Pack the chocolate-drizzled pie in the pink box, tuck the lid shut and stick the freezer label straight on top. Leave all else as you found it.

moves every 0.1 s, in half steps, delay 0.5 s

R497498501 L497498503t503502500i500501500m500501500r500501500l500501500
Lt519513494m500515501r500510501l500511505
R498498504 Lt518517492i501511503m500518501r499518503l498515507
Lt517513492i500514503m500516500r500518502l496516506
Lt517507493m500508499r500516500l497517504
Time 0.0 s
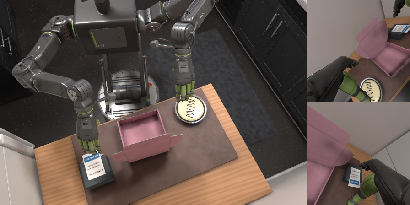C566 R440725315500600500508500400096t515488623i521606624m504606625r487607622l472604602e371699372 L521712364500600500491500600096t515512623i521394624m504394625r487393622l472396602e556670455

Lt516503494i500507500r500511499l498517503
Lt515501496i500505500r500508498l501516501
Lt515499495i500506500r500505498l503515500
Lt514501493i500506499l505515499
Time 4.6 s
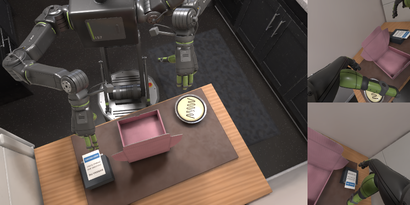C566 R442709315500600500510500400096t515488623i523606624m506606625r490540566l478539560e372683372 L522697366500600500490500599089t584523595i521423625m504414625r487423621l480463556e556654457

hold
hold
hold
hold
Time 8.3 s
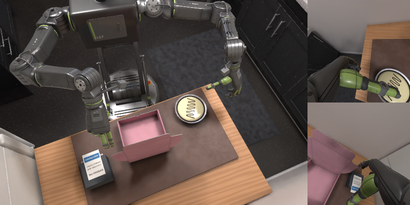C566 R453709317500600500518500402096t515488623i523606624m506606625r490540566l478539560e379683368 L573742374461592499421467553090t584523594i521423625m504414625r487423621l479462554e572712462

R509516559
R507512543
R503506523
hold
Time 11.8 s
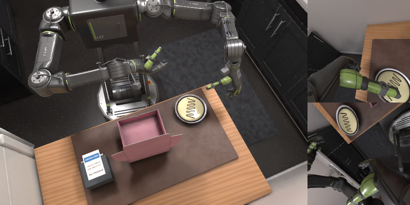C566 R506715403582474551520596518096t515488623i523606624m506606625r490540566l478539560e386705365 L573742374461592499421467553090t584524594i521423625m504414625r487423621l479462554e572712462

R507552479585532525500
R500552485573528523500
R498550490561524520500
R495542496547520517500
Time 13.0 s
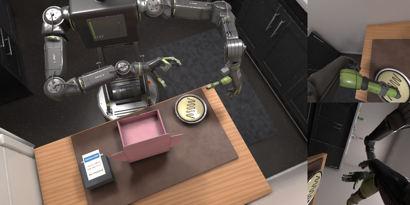C566 R516735390583526450556476580096t515488623i523606624m506606625r490540566l478539560e392723368 L573742374461592499421467553090t584524594i521423625m504414625r487423621l479462554e572712462

R501506492519510497500t500514501i501487500m500488500e505530509 L489506491503498497500
R505510489526514496500t500507500i501496500m500490500e508540512 L484510486504500495500
R505510489531516494500t500505500i500497500m500495500 L484512482504500495500
R505510489533518495500t500502500m501500500 L484512482504498495500
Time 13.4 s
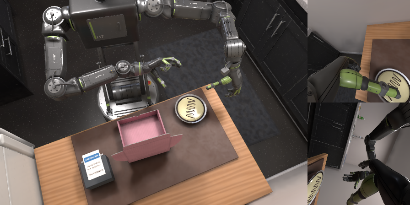C566 R516735389582527450556476579096t515488623i523606624m506606625r490540566l478539560e392723368 L573742374461592499421467553090t584524594i521423625m504414625r487423621l479462554e572712462

R506510487533518495500t500510500i499494500m500497500r500501499l501500499 L484510482504498495500
R506512485534518493500t500501500i500499500m500499500r500501500l501500500 L483512484504500495500
R506514487534518493500t500509500i500496500m500494499r500500499l501500499 L482512481502500495500
R507512488533516495500t500497500i500502500m500499500r500500501l500500501 L482512481502498495500
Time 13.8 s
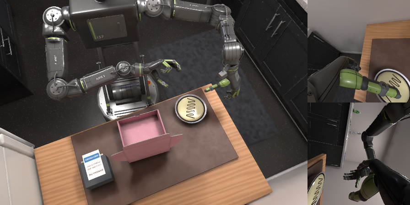C566 R517737387579533448562462569073t515503624i524590625m506591625r490540566l478539560e392733371 L571744372463593501420468551090t584524594i521423625m504414625r487423621l479462554e571716457

R506512485533516495500 L484512482504498495500
R506512485533518495500 L482514481504500495500
R507514488533518495500m500501500 L482514481504500495500
R507512488533518495500 L482512481504500495500
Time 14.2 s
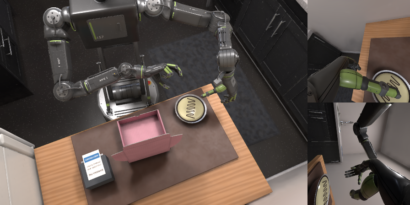C566 R518741384573544448567444548064t515508624i523586625m506589625r490540565l479539559e394745377 L568747367466594504419469550090t584524594i521423625m504414625r487423621l479462554e570719451

R506512487533518495500 L482512481504500495500
R506514485531518494500 L482514481504498495500
R506514485531516494500e520520529 L483514479504498495500
R506512485533516495500e517504512 L483512479504500495500
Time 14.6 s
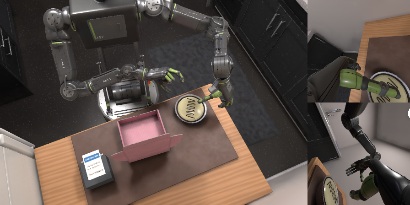C566 R520744381569554451570432523066t515506624i523587625m506587625r490540566l478539560e398754384 L564751363470595506417471548090t584524594i521423625m504414625r487423621l479462554e568722444

R506512485533516495500e516498503 L484512482502500495500
R505512489528516495500e517496501 L483512484502500495500
R503508493521512496500e513496499 L487506490
R502504496514508498500e509496500 L490502493502498496500
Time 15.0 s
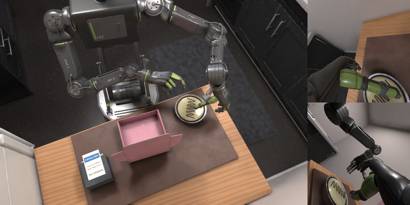C566 R522749378565563457568427496067t515506624i523587625m506588625r490540566l478539560e402761391 L561754359473596509416472547090t584524594i521423625m504414625r487423621l479462554e565724438

R499502497507504499500 L495500498
R497498501 L498498499500500500500
hold
hold
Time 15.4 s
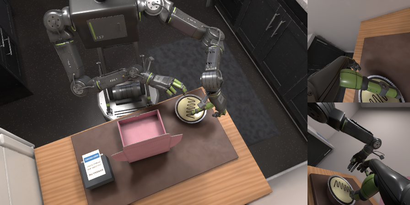C566 R523752375563569465564428472067t515506624i523587625m506588625r490540566l478539560e405760392 L558757355476596512415473546090t584524594i521423625m504414625r487423621l479462554e563725433

R499510502e501498498 L494508504
R502524501e499498497 L491522505
R506538496500502500500e498496495 L487540505500502500500
R509550495e501494494 L483552508
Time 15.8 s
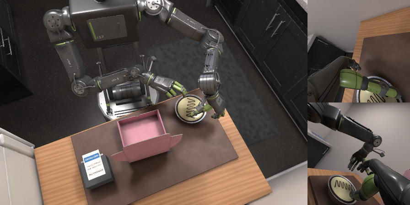C566 R524753374563570467562429467067t515506624i523587625m506588625r490540566l478539560e405760392 L558758354477597512415474545090t584524594i521423625m504414625r487423621l479462554e563725432

R511550494e504494495 L483550510
R511542494e509492495 L482542512
R513530495e512492497 L480532511
R514522493e516492498 L481522509
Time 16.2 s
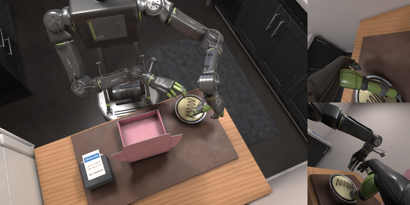C566 R524755374563570467562429467067t515506624i523587625m506588625r490540566l478539560e405760392 L557761354477597512415474545090t584524594i521423625m504414625r487423621l479462554e563726433

R513512495e517490496 L483510510
R511506494e516488494 L485506509
R509500495e514486493 L486502507
R508498497e512486492 L486498507
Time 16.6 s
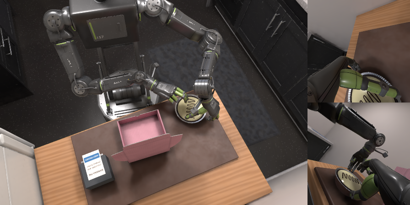C566 R527767372562571466562429466067t515506624i523587625m506588625r490540566l478539560e406758390 L553773356477596512415474546090t584524594i521423625m504414625r487423621l479462554e562731436

R505496498e510486491 L490496507
R503496497e508488492 Lr501501501
Re506492496 L494496504i499501500
Rt500504500 Li499502500r501503501
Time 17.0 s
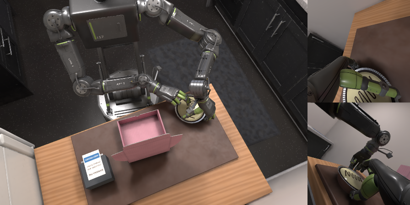C566 R530770371562570466562429466067t515505624i523587625m506588625r490540566l478539560e408757390 L551775358477596512415474546090t584524594i521423625m504414625r487423621l479462554e562732437

Rt500505500 L495498502i499504500r501505500
Rt500506500 Li499506499r500506498
Li500507499r500506497
Rt500507501 Li500507499r499505497
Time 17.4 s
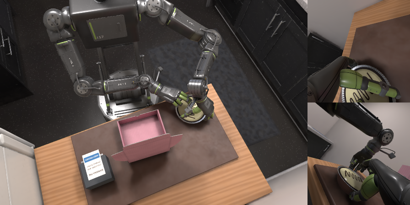C566 R532770370562571466562429466070t515502624i523587625m506588625r490540566l478539560e410754388 L549775358477597512415474546091t584524594i521421625m504414625r487422622l479462554e562732437

Rt501508501 Li501505500
R500494500t501509501 L492494503i501503500r499503499
R501492498 L491492505i501501501r500502501
R501486498t501510501 L492486503i500499501r501501502
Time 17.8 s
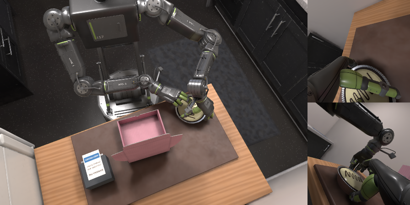C566 R532770370562571466562429466071t515502624i523587625m506588625r490540566l478539560e410754387 L549776358477596512415474546090t584524594i520423625m504414625r488423622l479462554e562732437

R501478498 L492480503i500499500r502501503
R500468500t500512500 L492470503i499501500
R500460500t500513500 L495464502i498504499r502506500
R500462500t500514500 L495466502i498507498r501509498
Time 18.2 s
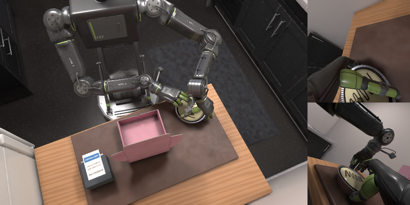C566 R532770370562571467562430466071t515502624i523587625m506588625r490540566l478539560e410753387 L549775358477597512415474546090t584524594i522424625m504414625r487424620l479462554e562732437

R499470502 L494474504i498508498r500508498
R500482500t501513500 L492484503i499509498r499506498
Rt501514500 Li500509499r498505497
L492496503i502508501r498505497
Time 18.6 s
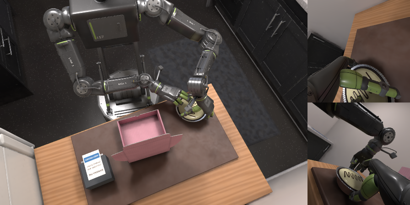C566 R532766370562571467562430466070t515502624i523587625m506588625r490540566l478539560e410752386 L549771359477596512415474546092t584524594i521419626m504414625r488420624l479462554e562731437

Li503507502r499506497
Rt501514500 Lr500506499
R500492500 L492496503i501506501r502505500
R500486500t501515500 L492490503i499504499r503504502
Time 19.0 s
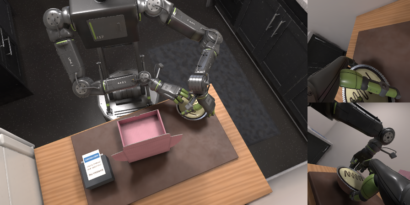C566 R532762370562571467562430466069t514504624i523587625m506588625r490540566l478539560e410749384 L549767359477597512415474546090t584524594i520423624m504414625r488422622l479462554e563730436

R499476497e505482489 L492482503i497502498r504504502
R497466497e505466478 L488472501i495497498r503504502
R492462494t501515500e501458472 L483462499i495497498
R483458490e491462472 L475458493i496500498r500507499
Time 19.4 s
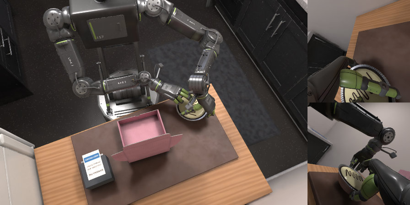C566 R532762370562571467563430466069t515504624i523587625m506588625r490540566l478539560e410749384 L549767358477597512415474546090t584524594i523423627m504414625r486424620l479462554e563730436

R470456484 L463460486i499504499r498509498e489490467
R454462475e461488480 L447466477i503507500r496508498e486478457
R442472468t502511500 L435472469i506509502r496507498e484468452
R430482460 L422482463r497506497e479464445
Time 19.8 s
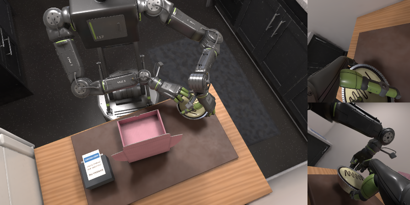C566 R532757370562571467562429466067t515506624i523587625m506588625r490540566l478539560e410746382 L548763358477596512415474546092t584524594i520420625m504414625r490421623l479462554e563729435

R424488455t501510500 L415490460i505508502r500505497e472460440
R422492455 L413494459i502508501r503504497e464470438
R422492455 L413496459i498508500r506502499e458472438
R422494455t499511500 L413498459i494507498r506500501e450484439
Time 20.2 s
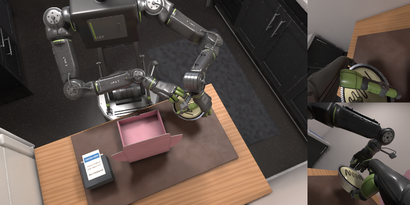C566 R524751366562571467562430466065t515508624i523587625m506588625r490540566l478539560e405740376 L541756354477597512415474546091t584524594i519421624m504414625r486422623l479462554e561726429

R422494455 L413496459i494501498r506500502e446478439
R422494455t499510500 L413496459i494496498r503502502e443476442
R421494456 L416494458i494496497r498502503
R423496457t499509500 L417496459i497498498r494504502
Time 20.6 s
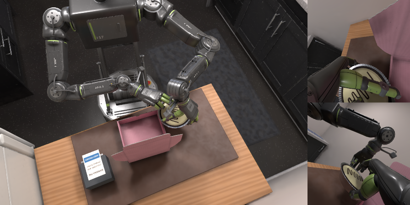C566 R508749357562571467562429466066t517506625i523587625m506588625r490540566l478539560e388737372 L525754345477597512415474546090t584524594i526424627m504414625r486425620l479462554e555718417

R427494461t500507500 L423496462i502501500r494507499
R440494467 L435496469i506505502r494506498
R454494475t500506500 L449496477i506508502r496503498
R468494484t501506500 L463494486i505508502r499501497
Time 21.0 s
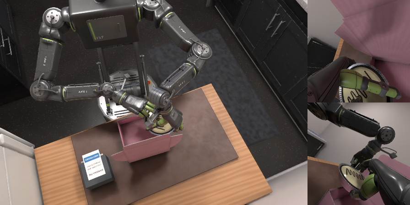C566 R489749346562571466562429466064t515508625i523587625m506588625r490540566l478539560e367733373 L505755335477597513415474546092t584524594i517420624m504414625r492421623l479462554e541713401

R483494490t500506500 L475496491i504509502r503500497
R493494495 Li501509501r506500497
Rt500508500 L493496501i497508499r506502499
Li494502498r506503500
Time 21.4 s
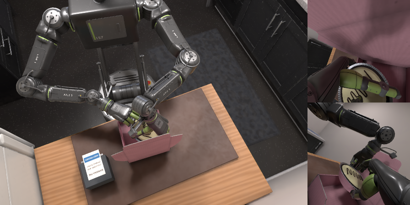C566 R476749339562571466562429466065t514508625i523587625m506588625r490540566l478539560e357731375 L493755328477597512415474546092t584524594i521420625m504414625r484423623l479462554e531713395

Li494495498r504504502
Rt501510500 L496496505i494492497r501507503
Rt501510500 Li494493497r497508503
Rt501510500 Li498497498r495511501
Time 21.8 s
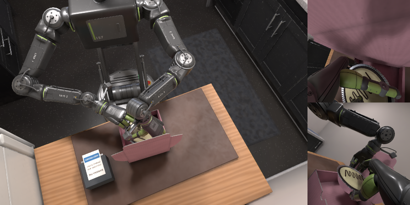C566 R472749337562571466562429466069t515504624i523587625m506588625r490540566l478539560e353730377 L489755326477597512415474546089t584524594i526425627m504414625r487422620l479462554e526713392

Li503503501r495513498
Li506508503r495510497
Li506508503r497505498
Rt502511500 Li506508502r501501497
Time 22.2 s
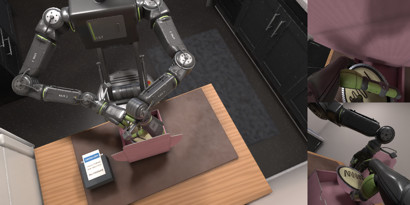C566 R472749336562571466562429466068t514505624i523587625m506588625r490540566l478539560e353730376 L489755326477597512415474546092t584524594i518418624m504414625r491420623l479462554e526713392

R504500500 L496502500i503512501r506496497
R506506496 L495510498i499515499r506495497
R505516493t500512500 L495522496i495515498r506496498
R506526492t499514500 L495532496i493511498r505499500
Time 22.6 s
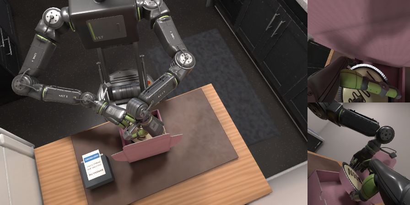C566 R472749337562571466562429466069t515504624i523587625m506588625r490540566l478539560e353729376 L489755326477597512415474546093t584524594i521418625m504414625r483426623l479462554e526713392

R505536493 L494540499i494508498r501501502e492516499
R503538497t498515500 L492544503i495505498r497503502e494516499
R504538500 L491542505i496503498
R504536500t498516500 L493540506i499503498r496504501
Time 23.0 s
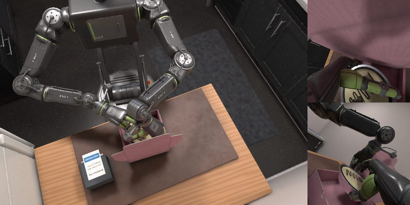C566 R473751336562571467562429466070t517503624i523587625m506588625r490540566l478539560e353730377 L490756324477597512415474546091t584524594i525422627m504414625r489421620l479462554e525713392

R504530502 L493534506i504505499r496506501
R504522502 L494528504i506507500r497508500
R504516502t501514500 L494520504i505510501r500509499
R504512502 L492516503i505509502r503508498
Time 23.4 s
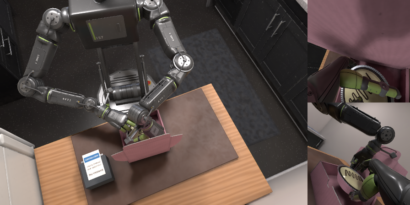C566 R473760335562571467562430466069t515503624i523587625m506588625r490540566l478539560e355737379 L490765324477597512415474546091t584524594i518422625m504414625r489421621l479462554e525716392

R504506500 L491510505i503508502r505507497
R506502501 L491506505i499508501r506504497
Rt502513501 L491502505i494507499r505502498
Li494504498r503500499
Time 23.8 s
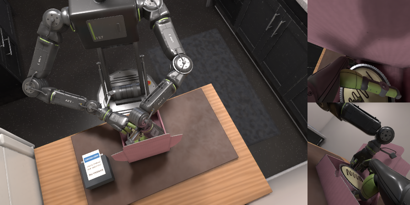C566 R473768335562571467562430466066t513506624i523587625m506588625r490540566l478539560e356743382 L490773324477597512415474546091t584524594i522421624m504414625r484423622l479462554e524720393

Li494498498r499500501
Li494495498r495500502
Li496495497r494502502
R502494501t501510499 Li500498498r494506502
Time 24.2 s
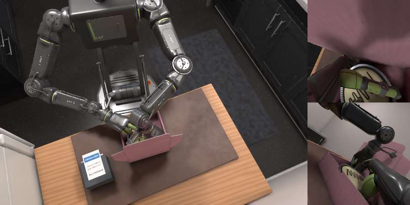C566 R473770335562571467562430466067t514506624i523587625m506588625r490540566l478539560e356746384 L490775324477597512415474546089t584524594i523425627m504414625r491424620l479462554e524722393

R499494502 L497496501i506503500r496509500
R496494505t501507499 L502494501i506508503r500511498
R492492508t500505499 L505492498500500500500i506508502r504509497
R490488509t500503500 L509490495499500497500i505508502r506504497
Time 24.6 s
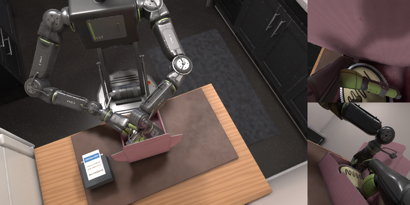C566 R473770335562571467562429466064t515508625i523587625m506588625r490540566l478539560e357746383 L490775324477597512415474546092t584524594i517419624m504414625r488420622l479462554e524722393

R487484510t500502500 L509486495498500495500i502507501r505500497
R485480509t499500500 L511480496496500494500i498501501r505495498
R485474509t499500500 L510474498495500491500i494497499r505492499
R487466510t500500499 L509468500494500489500i495492498r502490501
